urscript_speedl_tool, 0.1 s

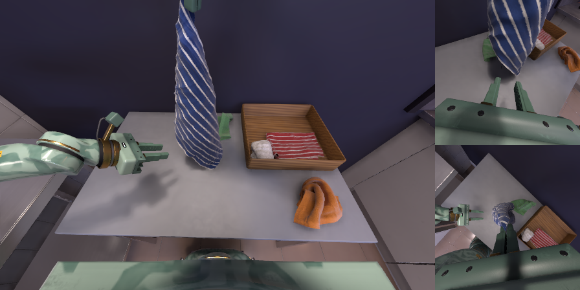R -41 41 337, -18 95 26, 59 -11 80, 2. L -173 362 258, 61 63 48, 62 -1 -78, 30. Base. Head 0 52. Camera 1337, 0 79 62, 100 0 0

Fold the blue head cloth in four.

speedl(in_tool([0.001, 0.004, -0.013, -0.07, 0.03, -0.68]), a=5) # right
rq_move(255) # right
speedl(in_tool([-0.020, 0.000, 0.020, 0.00, 0.00, 0.00]), a=5) # left
rq_move(185) # left
set_base([0.000, 0.000, 0.00])
set_head([0.00, 0.00])
